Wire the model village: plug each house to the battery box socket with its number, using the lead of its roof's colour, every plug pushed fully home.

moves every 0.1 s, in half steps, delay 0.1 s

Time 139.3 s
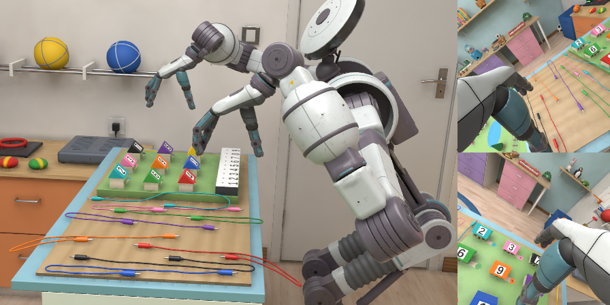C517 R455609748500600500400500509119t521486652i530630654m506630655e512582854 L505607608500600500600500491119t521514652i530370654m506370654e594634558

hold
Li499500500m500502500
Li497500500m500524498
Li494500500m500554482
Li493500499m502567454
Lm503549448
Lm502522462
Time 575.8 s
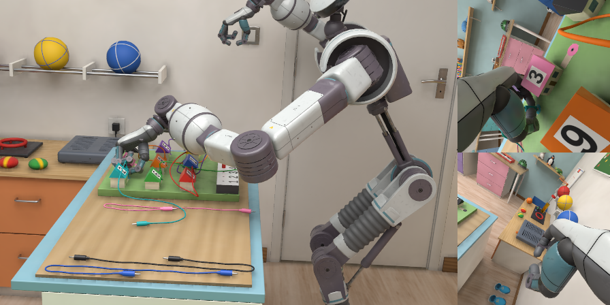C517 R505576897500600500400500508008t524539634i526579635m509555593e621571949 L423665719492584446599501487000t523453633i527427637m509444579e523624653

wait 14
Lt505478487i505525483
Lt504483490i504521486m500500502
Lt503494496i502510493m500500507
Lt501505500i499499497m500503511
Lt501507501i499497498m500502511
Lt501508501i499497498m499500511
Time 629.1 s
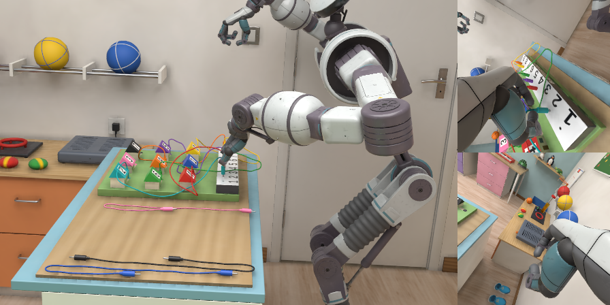C517 R505576897500600500400500508008t524539634i526579635m509555593e621571949 L501649713450586508485500401005t524460633i526424635m508445594e599587605

L490500503498500498500
L492502503t500496500i500505500
Lt500497500i500505500
L500502500t500497500i501505500
L502502498t500497500i501505500
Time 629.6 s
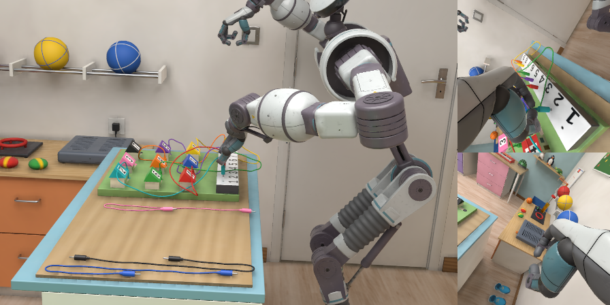C517 R505576897500600500400500508008t524539634i526579635m509555593e621571949 L499650714451587507485499401000t524455633i527431636m508445593e595584605

Lt500496500i500505500
L500504500t500496500i500505499
L500508500t501495499i501505498
L502514498t501496498m500500499
L502518496t502491495i502510494m500501496
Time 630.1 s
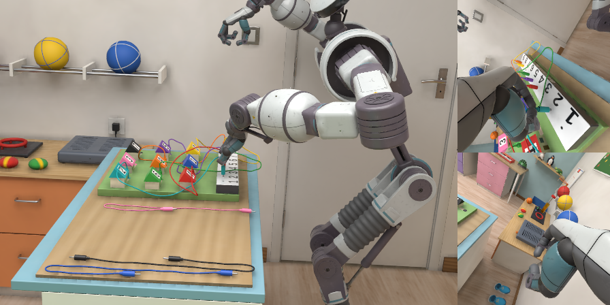C517 R505576897500600500400500508008t524539634i526579635m509555593e621571949 L499650714451587507485500401000t524452634i528434636m508445593e595584605

L500520496t503485492i503515491
L498520496t503484491i503516490m500500496
L498522496m500500496
L498526496500500500500m500500496
L498524496m500500496
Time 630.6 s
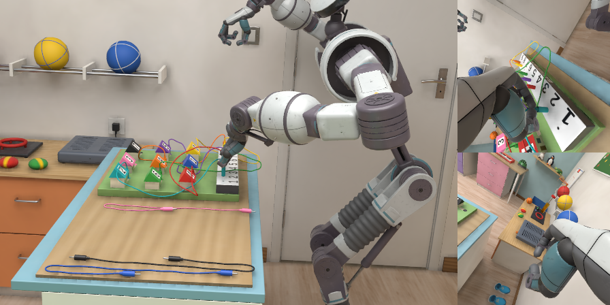C517 R505576898500600500400500508008t524539634i526579635m509555593e621571949 L500652714451587507485500401000t522453634i528434636m508446587e596584605

L498528496m500500496
L497530494
L499530492i502515493m500500496
L499528492
Lt506487495m501499497
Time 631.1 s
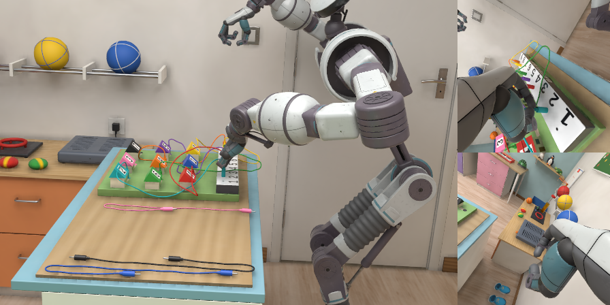C517 R505576898500600500400500508008t524539634i526579635m509555593e621571949 L500653714450587507485500401000t520450630i529435634m508446582e595583605

hold
Lm500499498
L499522490t506491496i502511494m500499500
L499510490t505501500i500500499m500501506
L499504492t504512502i499488501m500502510
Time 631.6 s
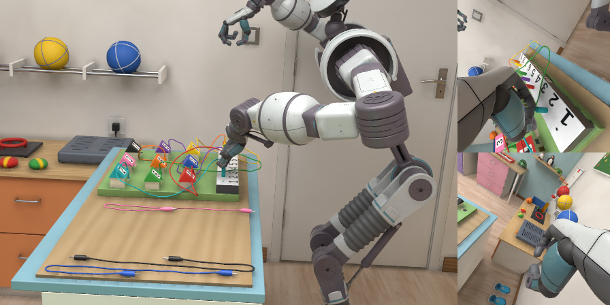C517 R505576898500600500400500508008t524539634i526579635m509555593e621571949 L500653714451587507486500401000t520449631i528434634m509445580e595584605

L499504494t503515503i498485502m500500508
L502496496t504515502i498484502m499499508e508500499
L506488499t501507501i498490501m499500505e514508500
L512476499t501502500i499498500e524518501
L514466500i499500500e528528503
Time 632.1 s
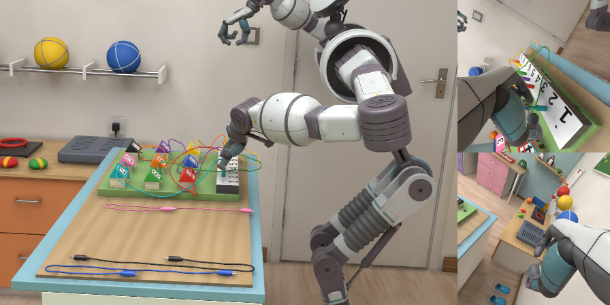C517 R505576897500600500400500508008t524539634i526579635m509555593e621571949 L501651713451587507485500401014t524465633i526417635m508446592e598586605

L512460497t500497500i501504500e524522503
L506456499t500497499i500502499
L502454500t500493497i501506497m501500497
L498448502t500499500i500502500m500500501
L498448500t500499500i500503500m500499500
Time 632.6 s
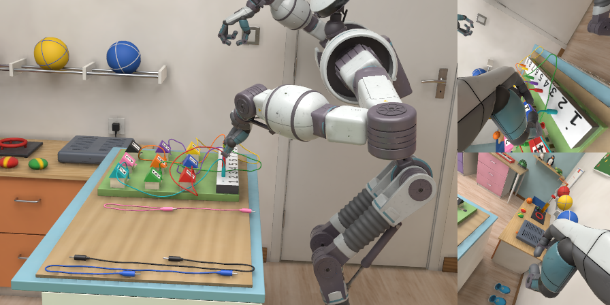C517 R505576897500600500400500508008t524539634i526579635m509555593e621571949 L502639713451587507485500401005t524460631i526422634m509446591e602590605

L500454500t501495498i501507498m500500498
L500468500t500501501i500500501m500500501
L500484500t500498500i500503500m500500499
Lt499504502i499496502m500500502
hold
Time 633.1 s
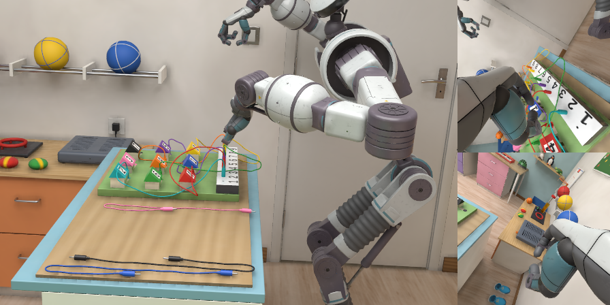C517 R505576897500600500400500508008t524539634i526579635m509555593e621571949 L502632713451587507485500401004t524459632i527425634m508446591e601590605

hold
B498500500
B489499500
B474498500
L506498501 B459498500
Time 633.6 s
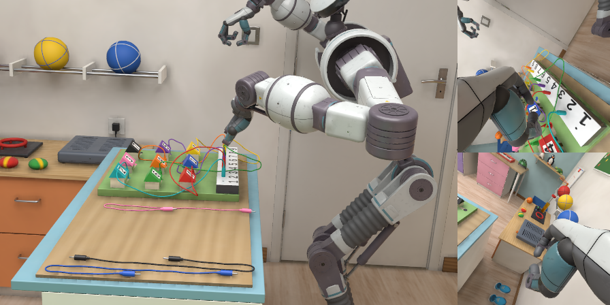C517 R507577897501600500400501508008t524539634i526579635m509555593e625571949 L505633713451587507485500401007t524462633i526422635m508446592e605590605

B450498499
B449497499
B459497499
B476498500
hold
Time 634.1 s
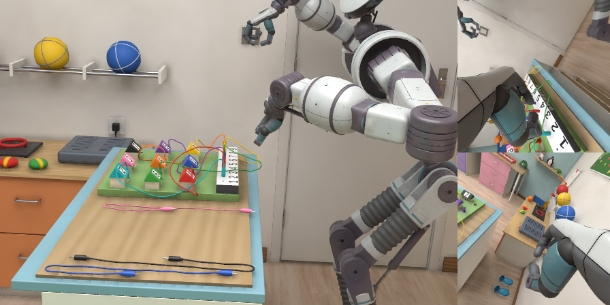C517 R533575897499600500400499508008t524539634i526579635m509555593e647571948 L530632712450586507485500401007t524462633i526422635m508446592e627590605

hold
hold
hold
hold
hold
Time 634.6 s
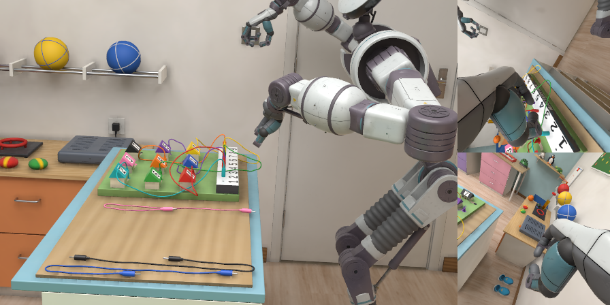C517 R531576897500600500400500508008t524539634i526579635m509555593e646571948 L527632712451587507485500401007t524462633i526422635m508446592e626590605

hold
hold
hold
hold
L493498477499500494500
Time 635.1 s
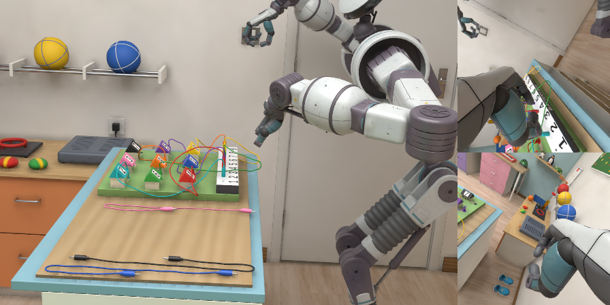C517 R531576897500600500400500508008t524539634i526579635m509555593e646571948 L527633712451587507485500401007t524462633i526422635m508446592e626590605

L480500451500498486500
L468500432499496476500
L464502427496496467500
L466502430494496463500
L469504434494496461500
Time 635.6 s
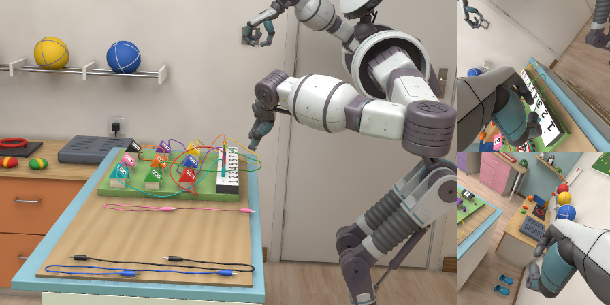C517 R531576897500600500400500508008t524539634i526579635m509555593e646571948 L522633697470595504487501401008t524462633i526422635m508446592e621584604

L471510440494496461500
L472516442494496461500
L474526447494496461500
L476532451494496461500
L477538455494496461500
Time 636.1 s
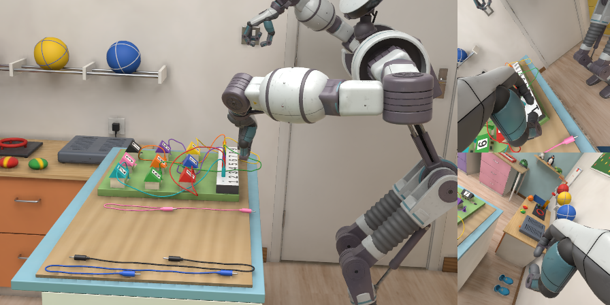C517 R531576897500600500400500508008t524539634i526579635m509555593e646571948 L517638682504600500491501400008t524462633i526422635m508446592e605565606

L479546457494496461500e410434528
L480554461496496461500e406450533
L482564468496496461500
L485574474496496463500
L488580479496496465500
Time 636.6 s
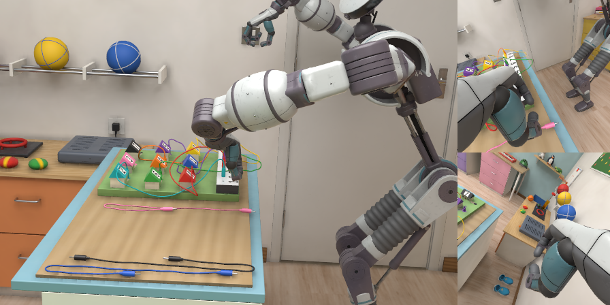C517 R531576897500600500400500508008t524539634i526579635m509555593e646571948 L514652673537593498495500400008t524462633i526422635m508446592e580553614

L492578483499498476500
L494568485499500488500
L497554490498500496500
L499540492
L498522496
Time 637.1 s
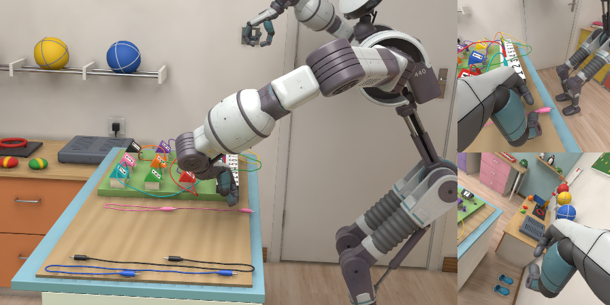C517 R531576897500600500400500508008t524539634i526579635m509555593e646571948 L513668669549587498496500400008t524462633i526422635m508446592e567557621

hold
hold
hold
L513506506
L527512511
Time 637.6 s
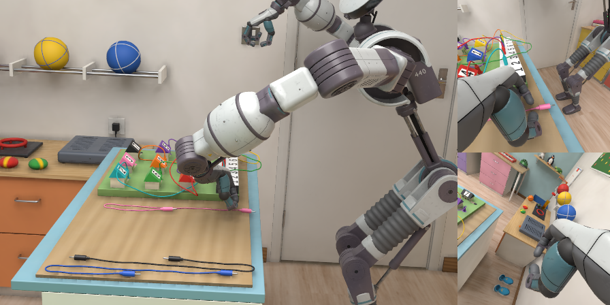C517 R531576897500600500400500508008t524539634i526579635m509555593e646571948 L513669669548587498496500400008t524462633i526422635m508446592e567557621

L534518516
L531520514
L521522509
L510522503
L502514502
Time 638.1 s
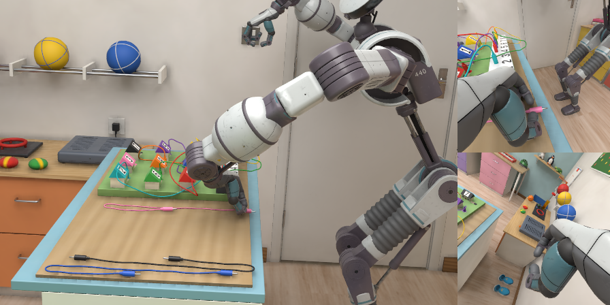C517 R531576897500600500400500508008t524539634i526579635m509555593e646571948 L520674672548588498496500400008t524462633i526422635m508446592e569559619

hold
hold
Lt500495500i500503500
Lt500493500i500505500
hold
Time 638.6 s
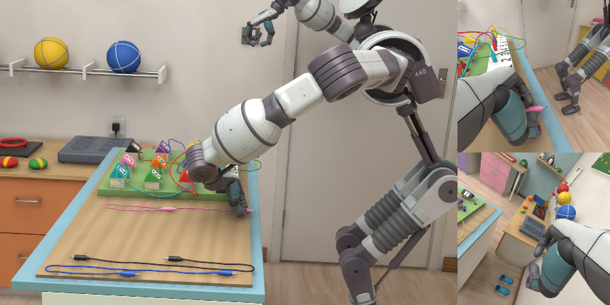C517 R531576897500600500400500508008t524539634i526579635m509555593e646571948 L520675672548588498496500400003t524458633i526424635m508446592e569559620

Li501505500
Lt500502500i501505500
Li500501500
Lt500499499i500501499m500500498
Lm500501496
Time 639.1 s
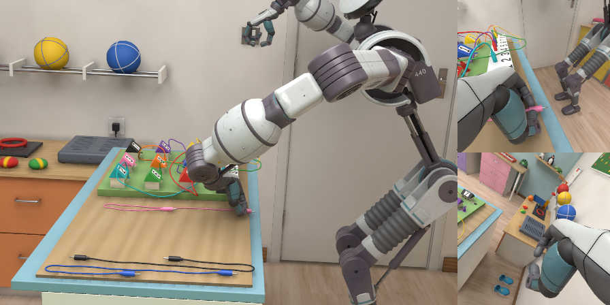C517 R531576897500600500400500508008t524539634i526579635m509555593e646571948 L520675672548588498496500400000t524458633i527428635m508446592e569559620

Lt500496499i500503499
Lm500500496
Lm500500496
Lm500500496
Li501503499m500500496
